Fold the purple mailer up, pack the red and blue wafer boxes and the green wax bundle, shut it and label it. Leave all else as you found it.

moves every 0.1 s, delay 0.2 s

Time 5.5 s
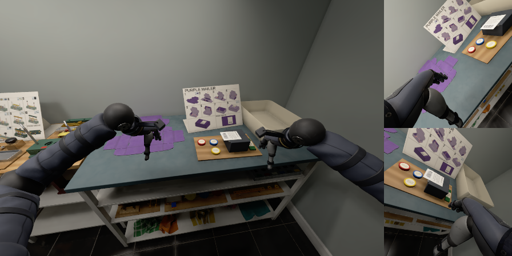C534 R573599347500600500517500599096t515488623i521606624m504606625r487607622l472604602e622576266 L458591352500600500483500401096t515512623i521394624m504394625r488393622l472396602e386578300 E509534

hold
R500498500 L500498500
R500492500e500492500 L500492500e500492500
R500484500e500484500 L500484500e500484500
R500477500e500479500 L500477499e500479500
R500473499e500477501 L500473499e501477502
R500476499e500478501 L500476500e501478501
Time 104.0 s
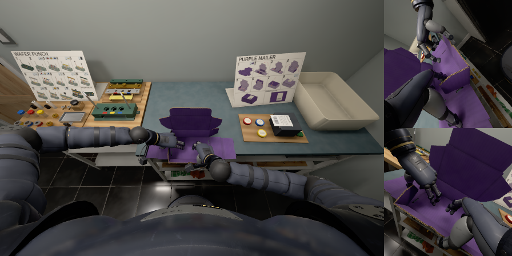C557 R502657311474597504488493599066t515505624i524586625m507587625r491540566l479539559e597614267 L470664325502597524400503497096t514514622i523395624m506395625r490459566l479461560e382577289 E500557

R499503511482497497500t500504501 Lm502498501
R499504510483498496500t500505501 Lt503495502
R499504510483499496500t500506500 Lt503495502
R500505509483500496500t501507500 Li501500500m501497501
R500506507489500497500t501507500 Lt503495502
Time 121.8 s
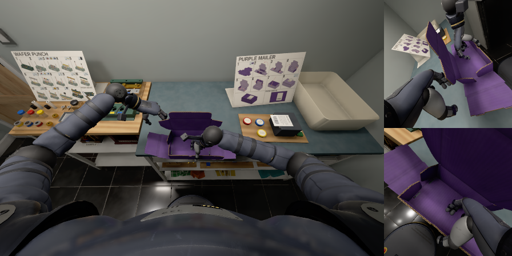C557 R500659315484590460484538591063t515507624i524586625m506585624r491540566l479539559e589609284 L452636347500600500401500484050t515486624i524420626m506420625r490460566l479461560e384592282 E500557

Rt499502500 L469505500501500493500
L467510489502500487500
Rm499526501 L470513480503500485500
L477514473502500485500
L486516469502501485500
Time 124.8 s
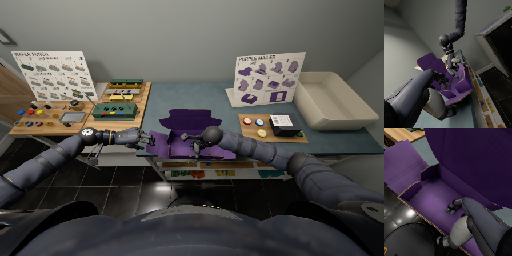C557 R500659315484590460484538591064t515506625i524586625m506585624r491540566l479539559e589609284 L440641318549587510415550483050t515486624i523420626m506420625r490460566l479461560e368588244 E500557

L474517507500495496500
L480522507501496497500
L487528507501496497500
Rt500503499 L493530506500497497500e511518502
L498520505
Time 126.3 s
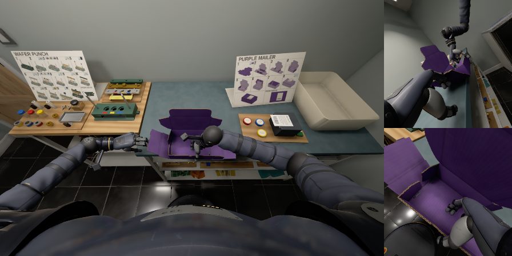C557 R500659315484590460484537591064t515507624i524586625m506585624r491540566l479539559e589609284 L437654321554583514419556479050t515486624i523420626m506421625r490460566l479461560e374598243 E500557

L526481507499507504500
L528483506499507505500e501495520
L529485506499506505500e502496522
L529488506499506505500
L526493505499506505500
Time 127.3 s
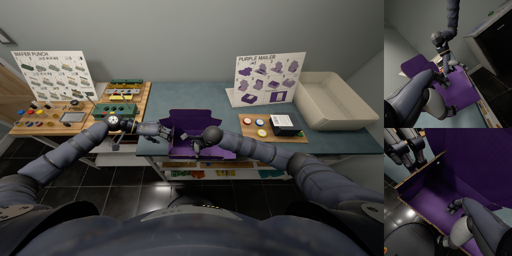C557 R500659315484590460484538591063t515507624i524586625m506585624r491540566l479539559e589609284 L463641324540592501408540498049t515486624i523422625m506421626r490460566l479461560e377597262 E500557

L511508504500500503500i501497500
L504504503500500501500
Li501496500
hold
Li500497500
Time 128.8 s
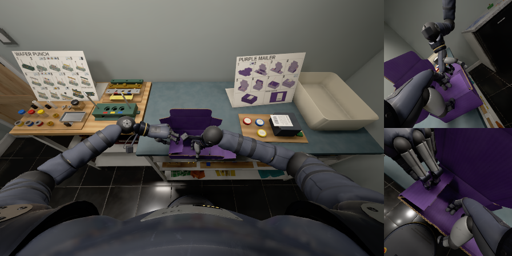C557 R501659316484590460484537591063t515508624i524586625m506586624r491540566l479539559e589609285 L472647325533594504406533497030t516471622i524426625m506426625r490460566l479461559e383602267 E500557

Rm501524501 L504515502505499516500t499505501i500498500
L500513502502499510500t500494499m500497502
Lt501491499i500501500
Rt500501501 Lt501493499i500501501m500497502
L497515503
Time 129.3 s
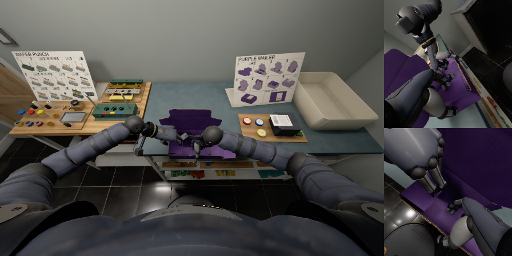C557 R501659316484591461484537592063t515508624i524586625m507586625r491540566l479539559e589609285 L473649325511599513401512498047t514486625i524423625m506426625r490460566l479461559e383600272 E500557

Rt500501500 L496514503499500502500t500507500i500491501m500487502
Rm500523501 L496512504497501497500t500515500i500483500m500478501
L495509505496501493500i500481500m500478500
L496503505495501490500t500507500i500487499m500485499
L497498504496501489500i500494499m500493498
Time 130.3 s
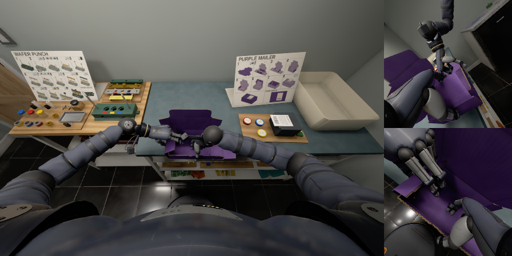C557 R501659315484590460484537591064t515507624i524586625m506585625r491540566l479539559e589609284 L472649324540592503408540498075t515497624i524405625m506409625r490460566l479461559e383602266 E500557

Rt500503500 L498498502499500485500t500498500e505508491
L498498502500500487500
L499498503500500489500t501497500
L500498503500500492500
Rm500526500 L498498502500500495500t501496500
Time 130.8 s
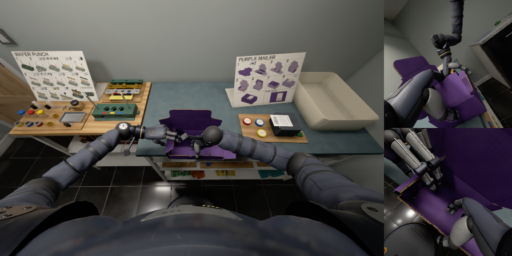C557 R501659315484590460484537591063t515507624i524586625m506585625r491540566l479539559e589609284 L472647325561579502421561499072t515498624i523410625m506410625r490460566l479461559e386607261 E500557

L495499502500500496500t500496500
Rt499503500 L491502502499500496500
L487505503499500496500t500497500
Rm500527500 L485507503500500496500
L486509502500500496500
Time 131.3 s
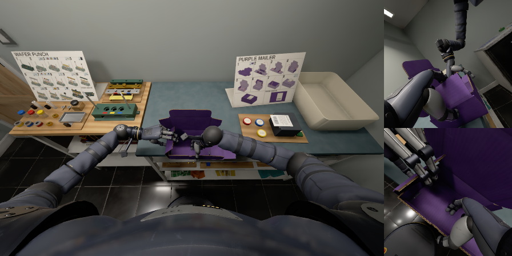C557 R500659315484590460484537591063t515508624i524586625m506585625r491540566l479539559e589609284 L469646325567574502426567498070t515495624i523410625m506410625r490460566l479461559e386609259 E500557

L487510502500500497500
L487510503499500497500t500501500
L488508503t500502500
hold
Li500501500
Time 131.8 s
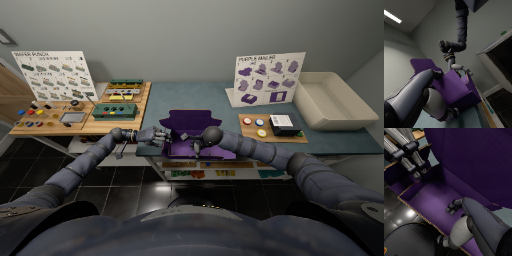C557 R500659315484590460484537591063t515508624i524586625m506585625r491540566l479539559e589609284 L461650325572569502431572498069t515494624i523410625m506410625r490460566l479461559e388610257 E500557

Rt500502501 Li500501501
Rm500527499
Rm500528499 L499501502t500495500i500502500m500504500
Rt500503500 L497498502i500499500m500505500
L496492503m500505500
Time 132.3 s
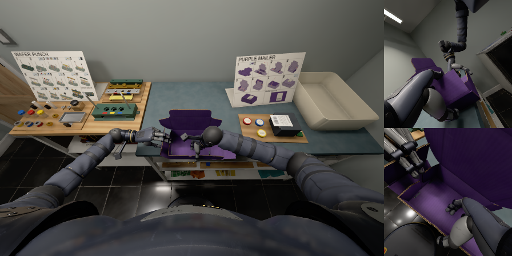C557 R500659315484590460484537591064t515507625i524586625m506585625r491540566l479539559e589609284 L461650325572570502430572498070t515495624i523410626m506410625r490460566l479461559e388610257 E500557

L495479507496495502500t500496500i500503500m500502500e485488496
L496467512491489503500t500486499i500510500m500505499r500500498l500500498e477480493
L496463513489486504500t499500500i500502500m500501500r500500501l500500501
L497464512490485504500t500499500i500501500m500502500r500500501l500500501
L497466512490485504500t500507501i500501500m500499501
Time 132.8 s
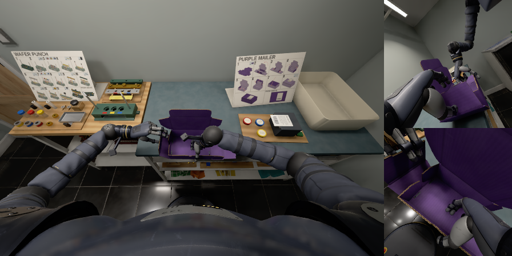C557 R500659315484590460484538591064t515507625i524586625m506585624r491540566l479539559e589609284 L459639327569572503429569485052t515483624i523416626m506418625r490460565l479461559e382605256 E500557

Rm501527500 L497468512490485503500t500504500i500502500
L497470512490485502500t500503500m500499500
L498473511491484502500
Rm500526500 L498478511492484502500
Rt500503499 L498483510492484501500e486469502
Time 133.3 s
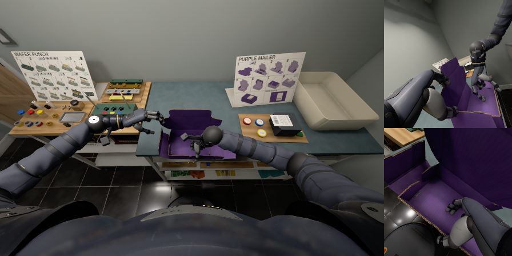C557 R500659315484590460484538591064t515507625i524586625m506585624r491540566l479539559e589609284 L457620333562578508434557451058t515490624i523416626m506417625r490460566l478461560e369588254 E500557

L497489510493483500500e488470502
L497495510495483499500e491474503
L498502508497486498500e494482503
Rt499501500 L499506506499490497500e497490502
Rt499501501 L502507504500494497500e498489506
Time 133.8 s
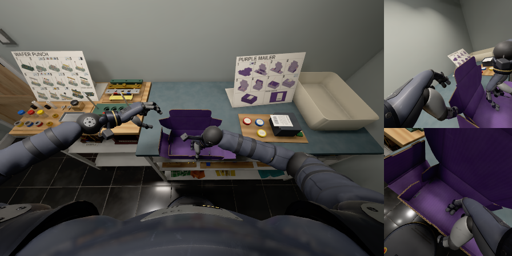C557 R500659315484590460484537591062t515508624i524586625m506585624r491540566l479539559e588609284 L456615337558579518452551428058t515490624i523416626m506417625r490460566l478461560e363574255 E500557

L502508505500494497500e498482512
Rt499501501 L496516508500491498500e499488510
L493528509501488496500e503511501
L494538509503488494500e508530496
L495540510504491492500e511536495
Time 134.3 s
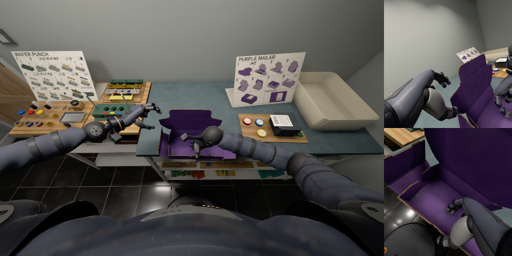C557 R500659315484590460484537591064t515506625i524586625m506585624r491540566l479539559e588609284 L455621339559576529468555423058t515490624i523416626m506417625r490460566l478461560e363571258 E500557

Rt500503500 L495540512505493492500e513534498
Rm500525500 L495542514505495491500e515530507
L497546515506499489500e519527518
Rt500503500 L500545514506505488500
L505538509504510488500
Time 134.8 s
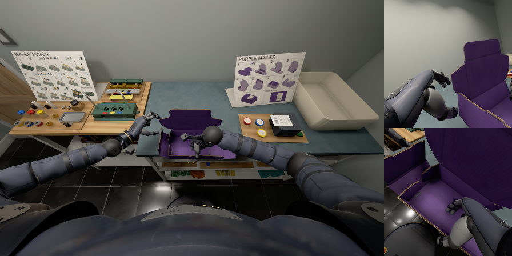C557 R500659315484590460484537591064t515507625i524586625m506586624r491540566l479539559e589609284 L453643346567561542487566426058t515490624i523416626m506417625r490460566l478461560e371588261 E500557

L508524504503511491500
L511507501501506496500
L511495500
Rt500504500 L509491500
L508492501
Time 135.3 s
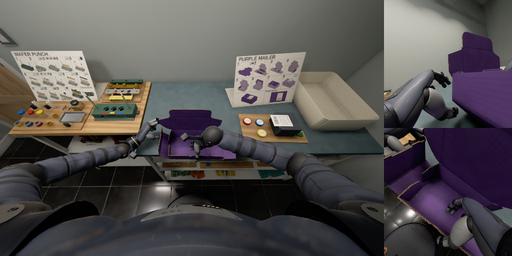C557 R500659315484590460484538591064t515507624i524586625m506585624r491540566l479539559e589609284 L457652346579550536487571431058t515490624i523416626m506417625r490460566l478461560e379595269 E500557

L509494501
Rm501525501 L509495499
L507497498
Rm501524501 L505499497t502499500
L502500495
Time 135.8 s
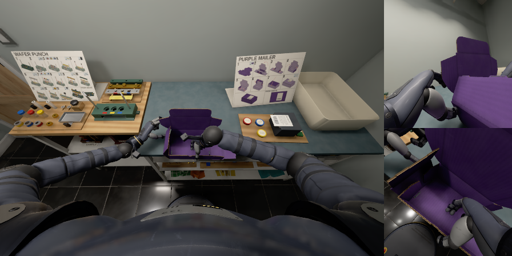C557 R500659315484590460484538591063t515508624i524586625m506585624r491540566l479539559e589609284 L462648345579550536486571431059t514490624i523416626m506417625r490460566l478461560e378595268 E500557

Rt499502500m500524501 L501501494
L500501494i500501500
L500502495t503499500
hold
L500502503
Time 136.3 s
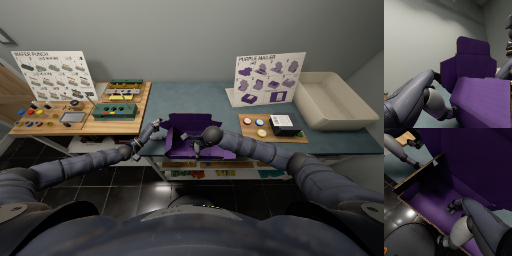C557 R501659315484590460484538591063t515507624i524586625m506585624r491540566l479539559e589609284 L463647341579550536486571431058t514489624i523417626m506417625r490460566l478461560e377594265 E500557

L499502507
L498502508i501500499
hold
Lt500500501
Li500500501
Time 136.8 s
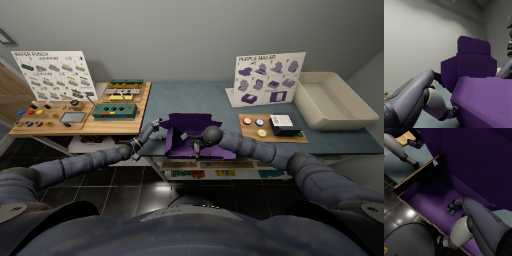C557 R500659315484590460484538591063t515507624i524586625m506585624r491540566l479539559e589609284 L462648342579550536486571431058t516490624i524417625m506417625r490460566l478461560e377594266 E500557

hold
L501501500
L502501495t499501500
L503500493t500496500i499503500m500502500r500500499l500500499
Lt500492499i499505499m500505499r500500497l501500497
L501501503t501488498i500506499m500506499
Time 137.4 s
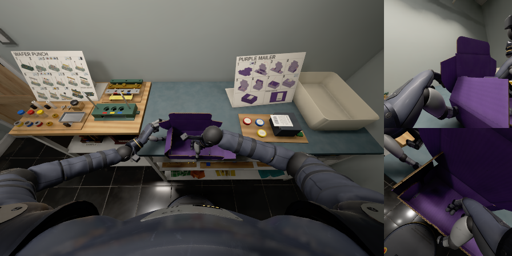C557 R501659315484590460484538591063t515507624i524586625m506585624r491540566l479539559e589609284 L463648340579550536486571431057t514490625i524417626m506417625r490460566l478461560e376594265 E500557

L500501508t502493499i500503500m500503500r500500497l501499497
L497503511t502494499i500504500m500504500r500500497l501500497
Rt500502500 L493506509t501497500r500500497
L490509505t501499500m500503500r500500497l500500498
L488511503t500506501i501494501m500494501r500499499
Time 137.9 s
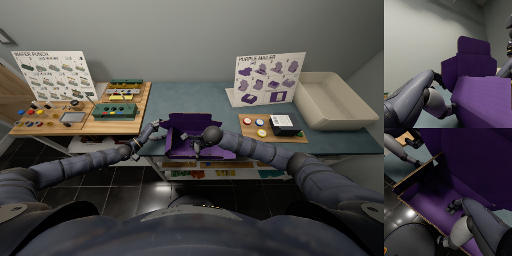C557 R500659315484590460484538591063t515507624i524586625m506585624r491540566l479539559e588609284 L461648342579550536486571431041t515480624i523424625m506424625r490460561l479461555e377594266 E500557

L487513503t500511501i501492501m500492501r500499504l500500505
L485514503t500509500
Rt500503501 L487513502
L493508502t500501500r500500502
hold
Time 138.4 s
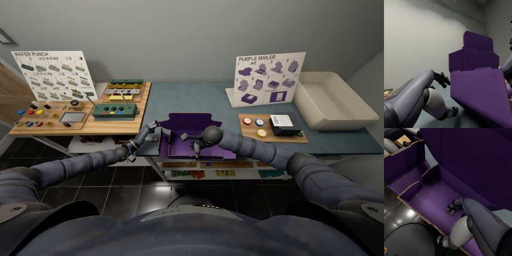C557 R500659315484590460484537591064t515507624i524586625m506585624r491540566l479539559e589609284 L454654343579550536486571431058t515490624i524417626m506417625r490459564l479461559e378595267 E500557

hold
Rt500504500
L496498500501503501500t500506500i500494500m500494500
L487492495505508504500
L482486491508512506500i500495499m500495500
L484485488509514506500
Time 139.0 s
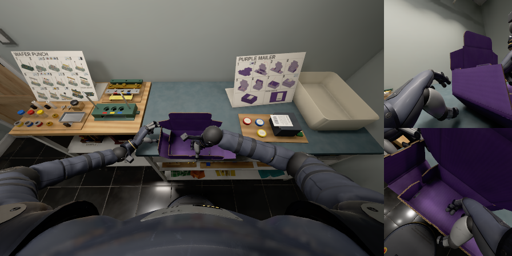C557 R500659315484590460484538591063t515507625i524586625m506585624r491540566l479539559e588609284 L452653341579551533481573434066t515494624i524412626m506413626r490459565l479461560e376593267 E500557

L489486487509515505500
Rm500524501 L494486488508516504500
L499486488508515505500
Rt499503499 L504487487508515506500
L509489488508515506500e497486507
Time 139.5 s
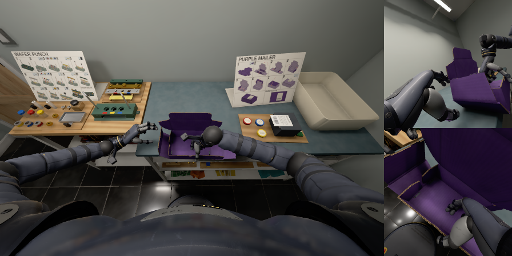C557 R500659315484590460484538591063t515507625i524586625m506585624r491540566l479539559e589609284 L447645333581555521458579456070t515496624i524411625m506411625r490459565l479461560e371583268 E500557

L514492490508514507500
L517497492508514507500
L519505493508514508500
Rt500502501 L519514495508514508500
L518522498507514508500
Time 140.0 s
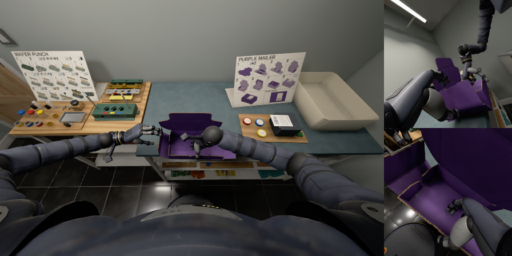C557 R500659315484590460484537591062t515508624i524586625m506585624r491540566l479539559e589609284 L453642326578562510441578479070t515496624i524411625m506411625r490459565l479461560e371579271 E500557

L514522500505512507500
L507513502
L505505502
L509501501r499500501
L513499502500500501500
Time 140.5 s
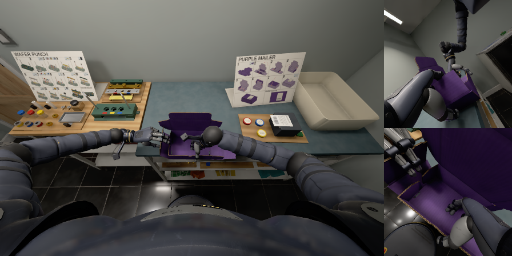C557 R500659315484590460484537591063t515507624i524586625m506585624r491540566l479539559e588609284 L460650324572570502431572498070t515496624i524410625m506411625r491459565l479461560e376582279 E500557

L513496502500500502500
L511494502499500503500i500501501r500500501
L510493502499500504500
L511494502500500504500
L512496502500500504500
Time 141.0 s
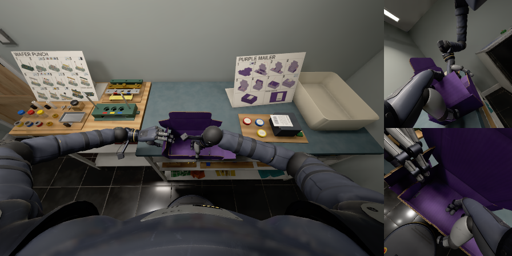C557 R500659315484590460484537591063t515507624i524586625m506585624r491540566l479539559e589609284 L466648324569572502428569498070t515496624i524411626m506411625r490460566l479461560e377581280 E500557

Rt499503500 L513496502500500504500
L513497502499500503500
L511498503500500502500t501498500
Lt501497500i500500499
L501501502500500501500
